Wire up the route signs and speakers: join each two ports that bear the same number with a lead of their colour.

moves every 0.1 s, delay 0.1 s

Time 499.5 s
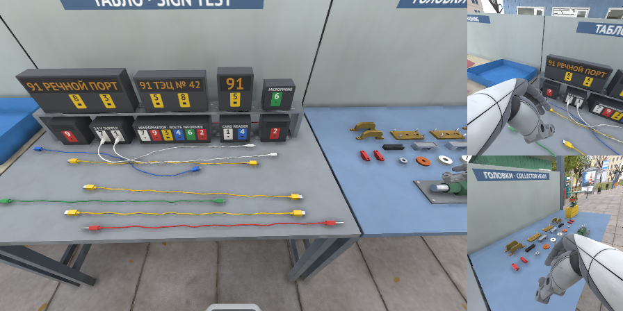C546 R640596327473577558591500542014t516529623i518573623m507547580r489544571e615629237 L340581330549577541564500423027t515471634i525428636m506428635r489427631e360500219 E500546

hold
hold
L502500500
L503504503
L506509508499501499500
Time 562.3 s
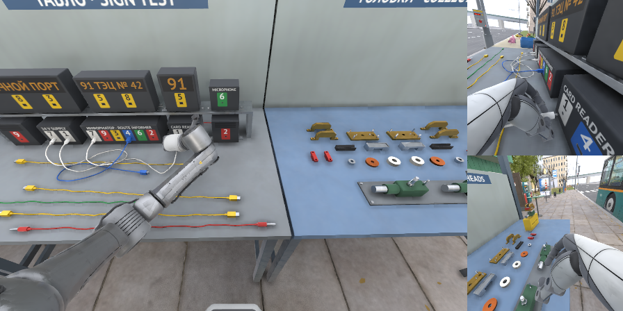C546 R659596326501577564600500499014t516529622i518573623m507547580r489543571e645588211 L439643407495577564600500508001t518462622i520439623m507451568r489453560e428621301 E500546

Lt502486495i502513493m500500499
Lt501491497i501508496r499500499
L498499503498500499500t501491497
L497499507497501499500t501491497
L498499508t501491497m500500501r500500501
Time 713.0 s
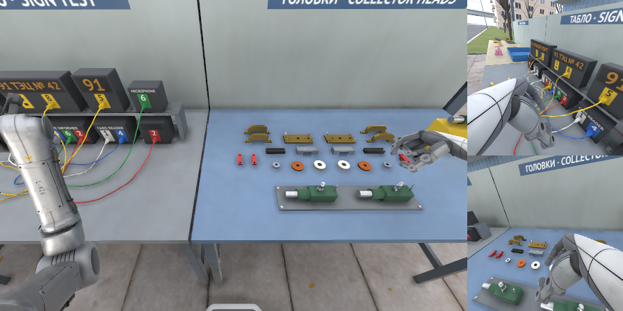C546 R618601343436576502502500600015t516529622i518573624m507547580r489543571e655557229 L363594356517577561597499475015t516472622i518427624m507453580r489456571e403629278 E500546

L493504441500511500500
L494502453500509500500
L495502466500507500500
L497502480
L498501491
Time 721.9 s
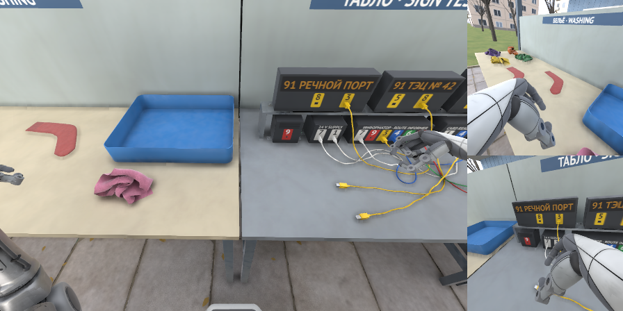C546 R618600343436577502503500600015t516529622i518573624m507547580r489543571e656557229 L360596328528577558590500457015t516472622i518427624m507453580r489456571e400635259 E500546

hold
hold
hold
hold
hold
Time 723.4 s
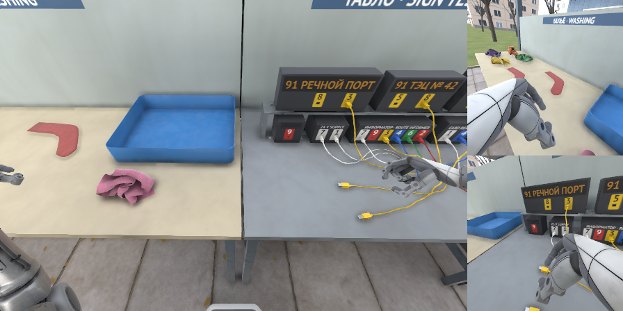C546 R618622333436576494490500600015t516529622i518573624m507547580r489543571e653571225 L360596328528577558590500457015t516472622i518427624m507453580r489456571e398635259 E500546

R500546481500495500500
R500534486500497499500
R500522491500498499500
R499510495
R499503498
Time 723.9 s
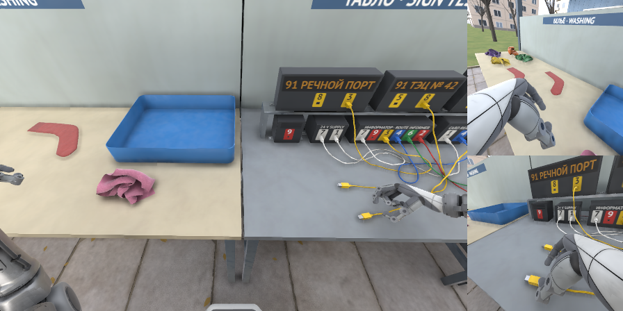C546 R618641326436576489483500599015t516529622i518573624m507547580r489543571e649583222 L360596328528577558590500457015t516472622i518427624m507453580r489456571e398635259 E500546

hold
hold
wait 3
R500498500
hold
hold
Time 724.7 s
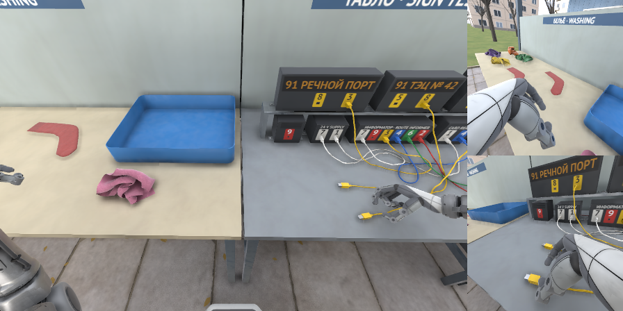C546 R618641326437577489483500599015t516529622i518573624m507547580r489543571e649584222 L360596328528577558590500457015t516472622i518427624m507453580r489456571e398635259 E500546

hold
R493506497
R487514496500501500500
R486518496
R487517496
R490516497
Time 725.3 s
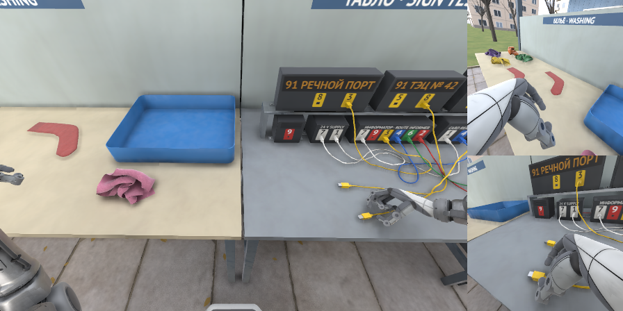C546 R614646325436576490484500599015t516529622i518573624m507547580r489543571e648586221 L360596328528577558590500457015t516472622i518427624m507453580r489456571e398635259 E500546

R494513498
R497508499
hold
Rt500503501i500497500
Rt500504501i500495500
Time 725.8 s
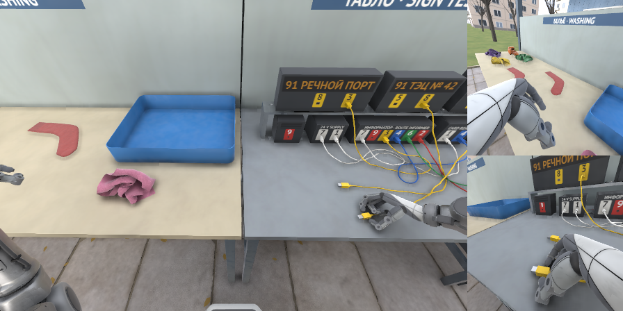C546 R612651325437577490484500599015t516529621i518573623m507547580r489543571e647590222 L360596328528577558590500457015t516472622i518427624m507453580r489456571e399635259 E500546

hold
Rt500504501i500495501
Rt501504501i501496501
Ri501495500
Rt501504501i501495500
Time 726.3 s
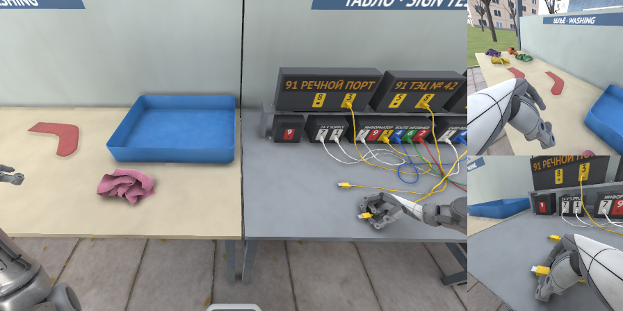C546 R612651325437577490484500599007t517533622i518566624m507547580r489543571e647589222 L360596328528577558590500457015t516472622i518427624m507453580r489456571e399635259 E500546

Rt500500501i500499499
Rt500509498i501491496m500500499r500501499
Rt502517494i503483490m500500496r500500497
R499503499500500500500t502523491i504478487r500500497
Rt502523492m500500497r500500497
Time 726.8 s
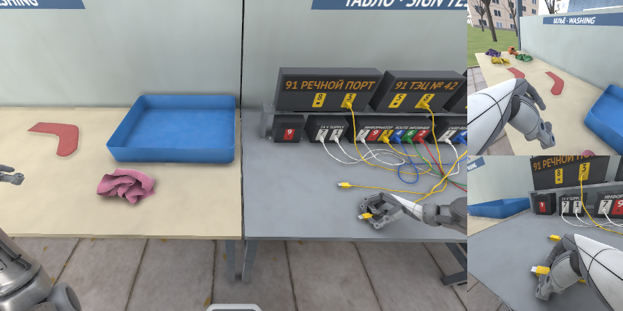C546 R612652325437577489484500599004t517534621i519562623m507547578r489544570e647589222 L360596328528577558590500457015t516472622i518427624m507453580r489456571e399635259 E500546

Rt502523492m500500497r500500497
Rt502522492i503480488m500500497r500500497
Rt502522492m500500497r500501497
Rt502522492m500500497r500501497
Rt502522492m500500497r500501497
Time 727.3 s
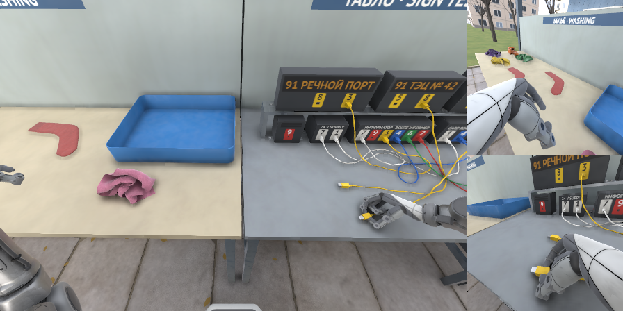C546 R612652325437577489484501599003t517535621i520562623m507547573r489544565e647589222 L360596328528577558590500457015t516472622i518427624m507453580r489456571e398635259 E500546

R500497499t502522492m500500497r500501497
R500487499t502522492m500501497
R500474500500501500500t502520493i503482490r500501498e507481498
R501464501500502500500t501514495i502487493m500501498r500501499e509475498
R507463508500507500500t500510498i501491496r500501499e508476499
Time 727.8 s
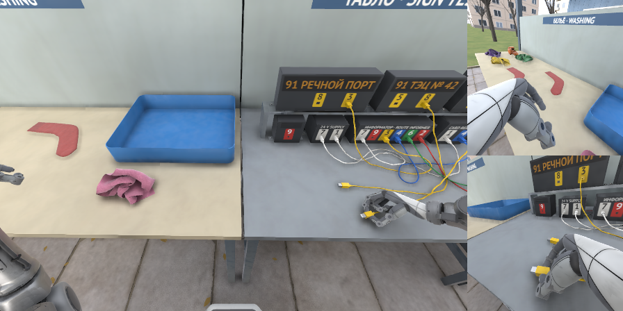C546 R612647324437577490484501599004t517535621i519562623m507548568r489545561e648585220 L360596328528577558590500457015t516472622i518427624m507453580r489456571e398635259 E500546

R515470519500514501500t501510497e507478501
R523476530499521500500t500510497
R528479537499527500500t501511496i502489494
R530480540500530500500t501514495i503487493
R530479540500530500500t501516495i503485492e502494513
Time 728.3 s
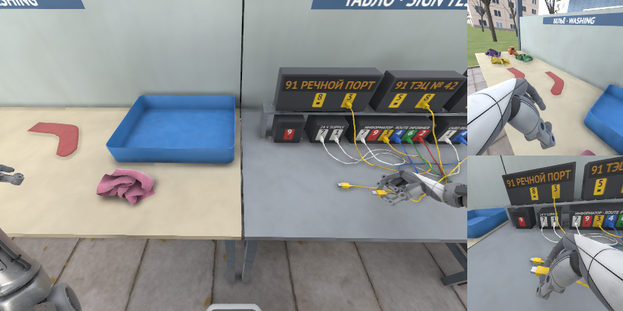C546 R621632337436577507514502599004t517535622i519562623m507549567r489546560e652571223 L360596328528577558590500457015t516472622i518427624m507453580r489456571e398635259 E500546

R529478541500530500500t501518494i503483491e496523511
R530479541500531499500t502520492i503481489e490546515
R530480542500531499500t502522491i503479487e486551524
R530479543500531499500t502522491e485544535
R529479543500531499500t502522491e484535544
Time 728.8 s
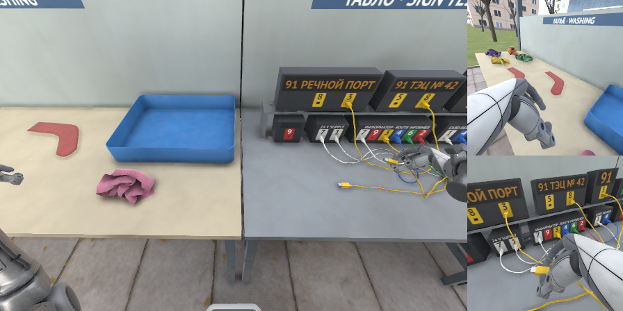C546 R638621360448577538563504578004t517535622i520562623m507549567r489546560e650581232 L360596328528577558590500457015t516472622i518427624m507453580r489456571e398635259 E500546

R529480543500532499500t502522491e483528552
R529479543500531499500t502522491
R528480543499531499500t502522491
R528479544499531499500t502522491
R527479544499531499500t502522491
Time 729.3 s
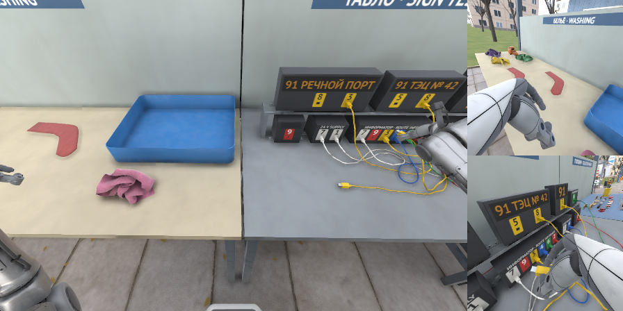C546 R655611384475578558594505534004t517535622i520562623m507549567r489546560e642592259 L360596328528577558590500457015t516472622i518427624m507453580r489456571e398635258 E500546

R523482541499527499500t502522491
R516488536499521499500t502522491e472486559
R510494532500514499500t502522491e475485547
R505500529500507499500t502522491
R502504526500503499500t502522491
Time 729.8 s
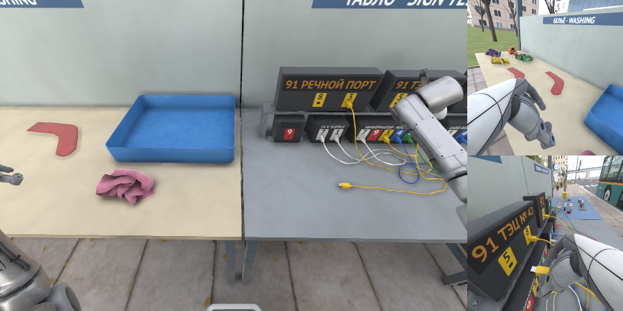C546 R668604404501579562600505493004t517535622i520562623m507549567r489546560e629587290 L360596328528577558590500457015t516472622i518427624m507453580r489456571e398635258 E500546

R499506523t502522491
R498504516t502522491
R499501507t502522491
R499499501500500499500t501520492i503481489
R499499498t501514495i502486493r500501500
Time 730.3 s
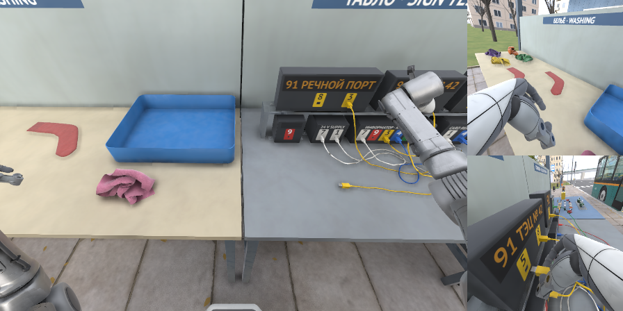C546 R669606415503579562599504490004t517535622i520562623m507549567r489546560e622584300 L360596328528577558590500457015t516472622i518427624m507453580r489456571e398635258 E500546

Rt500510497i501491495
Rt500510497
Rt500510497
R500499501500499500500t500510497
R501498504499498500500t500510497r500499500
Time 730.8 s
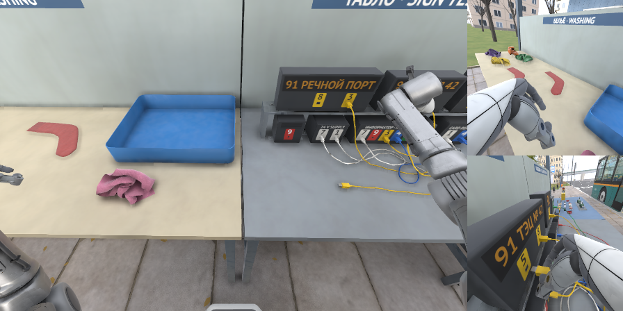C546 R668606415503579562599504490004t517535622i519563623m507549567r489547560e621584301 L360596328528577558590500457015t516472622i518427624m507453580r489456571e398635258 E500546

R501498506499498500500t500510497
R500498506t500510497
R500498505t500510497
R500499503500500499500t500510497
R500498502t500510497i502490496
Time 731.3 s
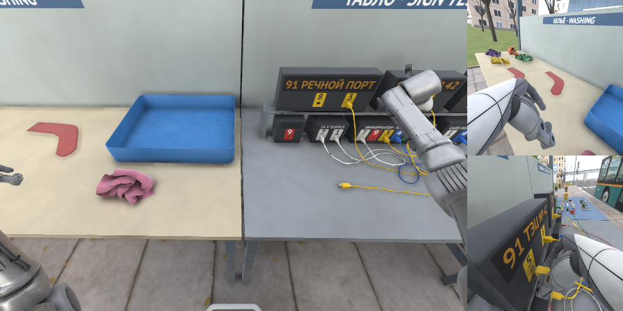C546 R669606418502579561600504492004t517535622i519563623m507549567r489546560e619581304 L360596328528577558590500457015t516472622i518427624m507453580r489456571e398635258 E500546

Rt500512496i502488495
R499499501t500515495i502486493
Rt501517494i503484491
Rt501519493i504482490
Rt501521492i504480489
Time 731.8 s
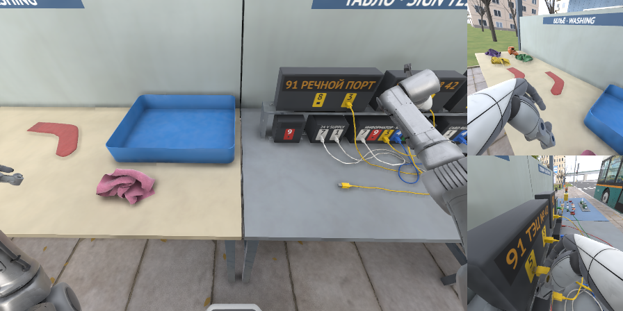C546 R669606419502579561600503492004t517535622i519562623m507549567r489546560e618581305 L360596328528577558590500457015t516472622i518427624m507453580r489456571e398635258 E500546

Rt501522491i503479488
Rt501522491
Rt501522491
R499500501t502530486i506473481m500500501
R498500505t503532484i507471479
R498500508t503532484
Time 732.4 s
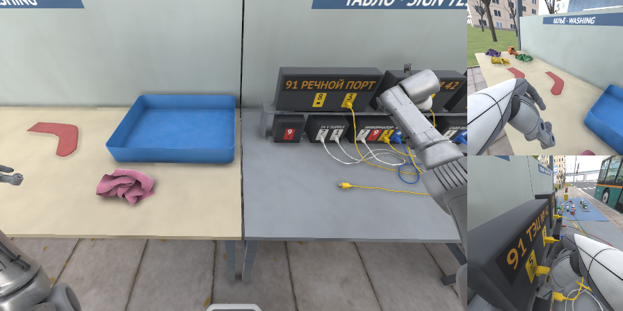C546 R669606419502579561600503492004t517535622i519562623m507549567r489546560e618581306 L360596328528577558590500457015t516472622i518427624m507453580r489456571e398635258 E500546

R497499509t503532484i507470479
R497499511t503532484
R498500511t503532484
R498500511t504532484
Rt504533484
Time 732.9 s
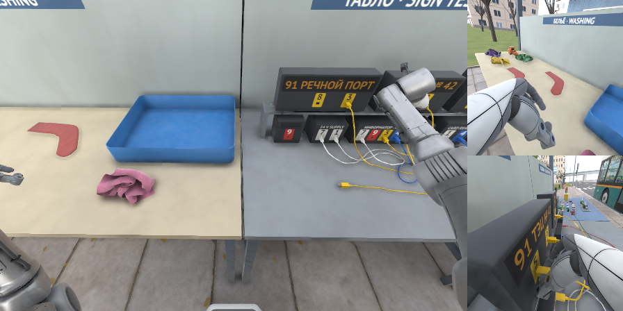C545 R669606423502580560600503492004t517535621i519562623m507549568r489546560e614578311 L360596328528577558590500457015t516472622i518427624m507453580r489456571e399635259 E500546

Rt504533484i507471479
R498500509t504533484
Rt504532484
Rt504533484
Rt504531486i507472481
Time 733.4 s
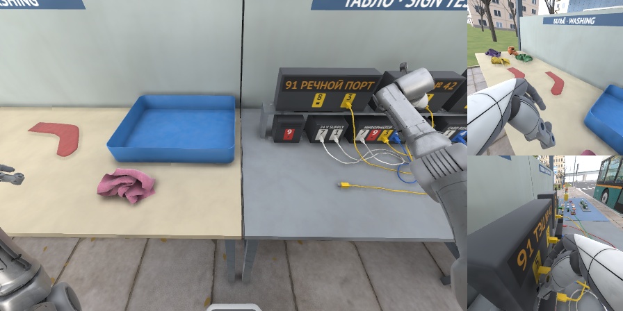C545 R669606424503580561600503492004t517535621i519562623m507549568r489546560e613578312 L360596329528577558590500457015t516472622i518427624m507453580r489456571e399635260 E500546

R498500505t501516495i503485493
R499500501t500499500i500499500
R500495495i500501500
R499487489t500499500
R498477477t500499500i500500499
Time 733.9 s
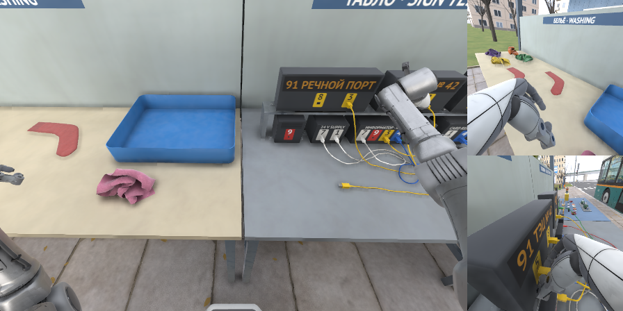C546 R669605421502579561600503492007t517534622i519564624m507549568r489546560e615579308 L360596328528577558590500457015t516472622i518427624m507453580r489456571e398635258 E500546

R498470465t500500499e529506470
R497473458500498500500t499496500i499505500m500499503r500499503e532507464
R495481456500494500500t499494501i499508501m500499507r500499505e531509460
R488497460500487501500t499495501i499508501m500498508r500499506e528514454
R480512466500479501500t500498500m500499508r500499506e526516449
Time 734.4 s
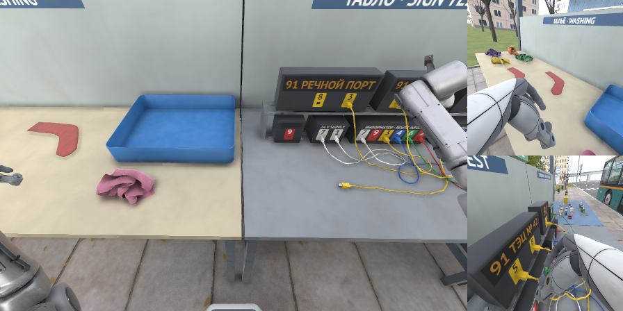C546 R667594403500579562600502498013t516529622i518570623m507547573r489545563e630583292 L360596328528577558590500457015t516472622i518427624m507453580r489456571e398635258 E500546

R474524469500472501500r500499506e524516446
R470529469501468501500r500499505e521513445
R468530468501467501500m499501502r500499503e518508446
R467531469501467501500e515503451
R467531470501466501500
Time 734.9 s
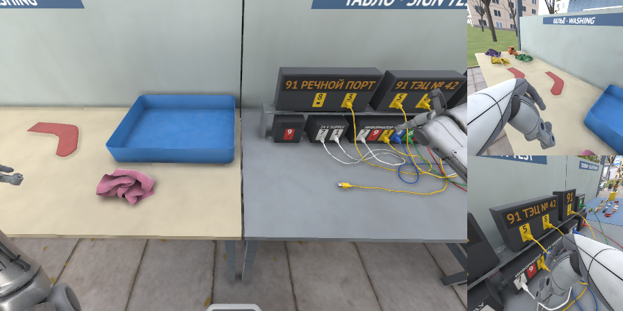C546 R651607387469578554588502547015t516529622i518573624m507547580r489544571e642590263 L360596328528577558590500457015t516472622i518427624m507453580r489456571e398635258 E500546

R467532470501466501500t500500501
R467531471502466501500
R467531471502467501500
R466532470501469501500
R464533469500471501500
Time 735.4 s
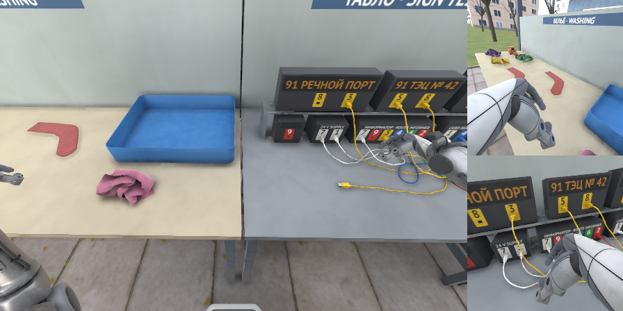C546 R632624372443577529546501589015t516529623i518573624m506547580r489543571e648586246 L360596328528577558590500457015t516472622i518427624m507453580r489456571e398635259 E500546

R464532470501474501500
R465530470501478500500
R471525475500484500500
R479518482500489500500
R488510489500494501500
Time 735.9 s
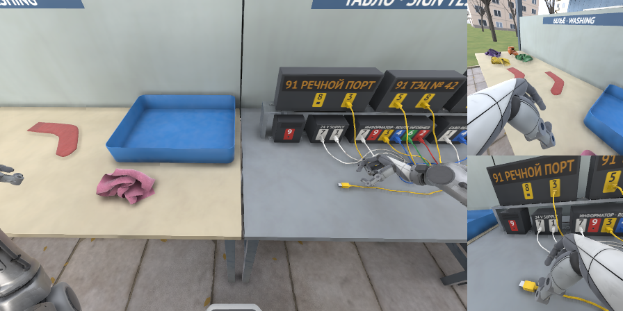C546 R615640357437577506509500600015t516529623i518573624m506547580r489543571e648587242 L360596328528577558590500457015t516472622i518427624m507453580r489456571e398635259 E500546

R495504495
R499500498500499500500
R499499499
hold
R496503499
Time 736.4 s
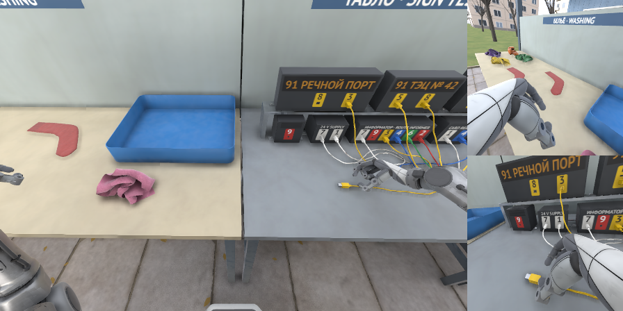C546 R613642355436577504505500600015t516529623i518573624m506547580r489543571e647589241 L360596328528577558590500457015t516472622i518427624m507453580r489456571e398635259 E500546

R490510499500501500500
R487515500
R487516500500501500500
R490516499
R493514499500501500500
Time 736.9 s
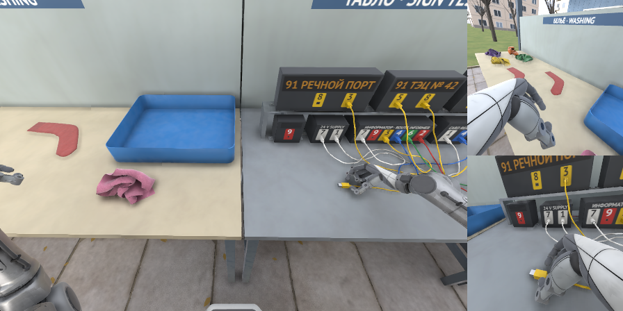C546 R608648355436577504507500600015t516529623i518573624m506547580r489543571e645593241 L360596328528577558590500457015t516472622i518427624m507453580r489456571e398635259 E500546

R496510499
hold
hold
hold
Rt500503500i500496500
Rt500504500i500495500
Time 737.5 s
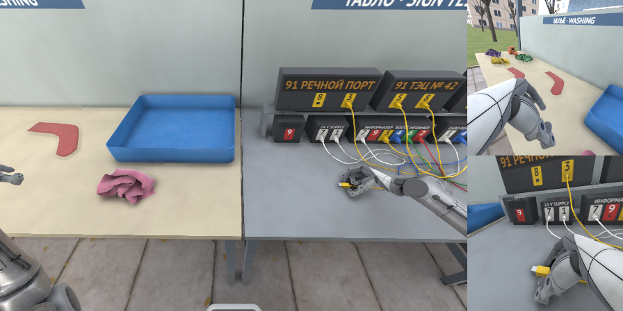C546 R607651356436577504507500600015t516529622i518573624m506547580r489543571e644596242 L360596328528577558590500457015t516472622i518427624m507453580r489456571e398635259 E500546

hold
R499502499t500504501i500495501
hold
Rt500504500i500495500
Rt501504500i501495500
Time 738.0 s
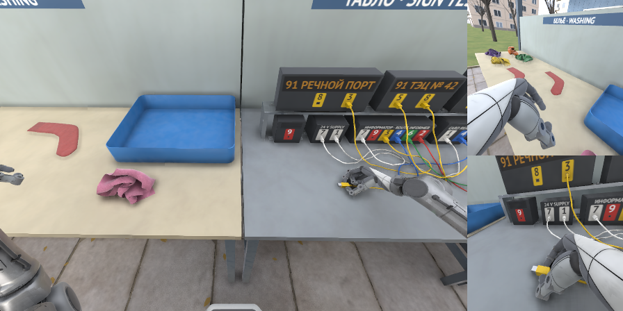C546 R607651356436577505507500600006t517534622i518567624m506547580r489543571e644596242 L360596328528577558590500457015t516472622i518427624m507453580r489456571e398635259 E500546

Rt500500501i500499500
Rt501509498i502491496m500500498r500500499
Rt502517494i503483491m500500496r500500497
Rt502523491i504478487
Rt502522491m500500497r500500497
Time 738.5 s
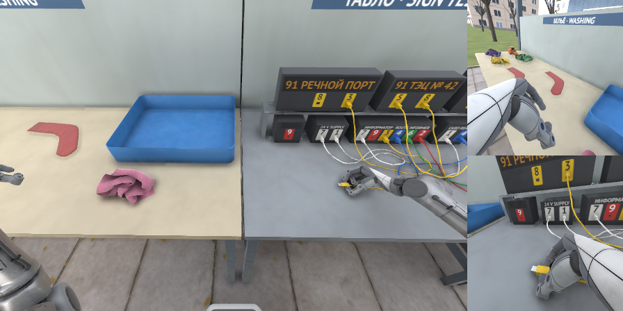C546 R607651356436577504507500600003t517536622i520563623m506547577r489544569e644596242 L360596328528577558590500457015t516472622i518427624m507453580r489456571e398635259 E500546

Rt502522491m500500497r500500497
Rt502522491m501500497r500500497
Rt502522491m501500497r500500497
Rt502522491m500500497r500501497
Rt502522491m500500497r500501497
R500495499t502522491m500500497r500501497
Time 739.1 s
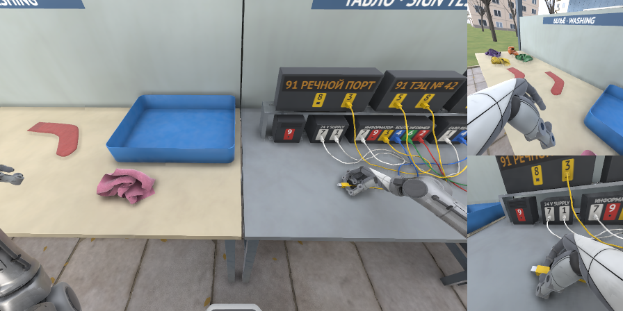C546 R607652356436577504507501600003t517536621i520563623m507547572r489544564e644596242 L360596328528577558590500457015t516472622i518427624m507453580r489456571e398635259 E500546

R500486499t502522491m500500497
R500473500t502520493i503482490m500501498r500501498
R499463501500502500500t501514496i502487494m500501498
R496463506500508500500t501510497i502491496r500501499
R493468514500515500500t501511496i502489495m500501499r500501499
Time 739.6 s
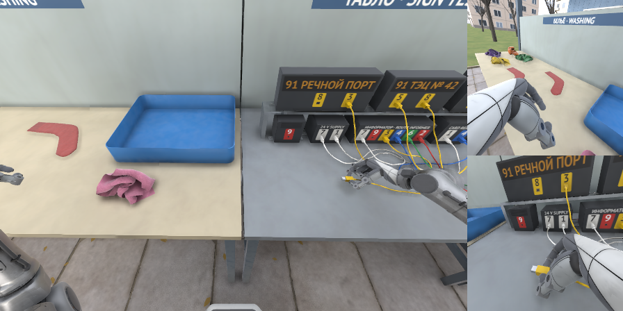C546 R607640356436577506510501599003t517536622i519564623m507548568r489546560e646591241 L360596328528577558590500457015t516472622i518427624m507453580r489456571e398635259 E500546

R489473521499521500500t501511496
R486476526499526500500t501514495i501487493e478541512
R485476529500529500500t502516494i503485492
R486476529500530500500t502518493i504483491
R486476529500530500500t502520492i504481489
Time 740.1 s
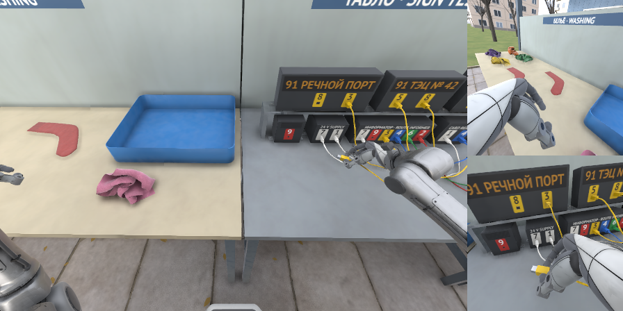C546 R601626370444577531551502586004t517536622i520563623m507549567r489546560e640602245 L360596328528577558590500457015t516472622i518427624m507453580r489456571e398635259 E500546

R485477529500530500500t502522491i500479487
R484477530500530500500t502522491i495481489
R484477530499530500500t502522491i502479488
R483477530499530499500t502523491
R483477530499529499500t502523491
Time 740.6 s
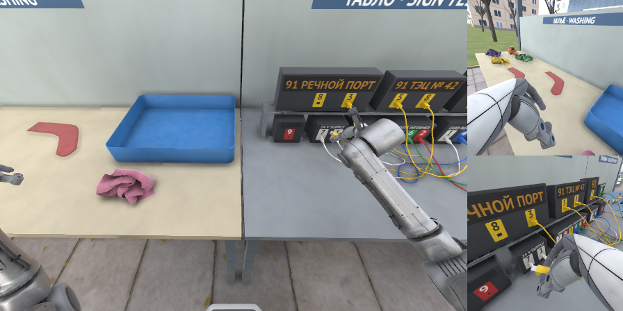C546 R595614387468577555588503547003t517536622i519563623m507549567r489546560e620616270 L360596328528577558590500457015t516472622i518427624m507453580r489456571e398635258 E500546

R483477530499529499500t502523490e454488563
R483477530498529500500t502523490e453480561
R486481529499525500500t502523490e457478552
R489488527499518499500t502523490
R494496526499511499500t502523490
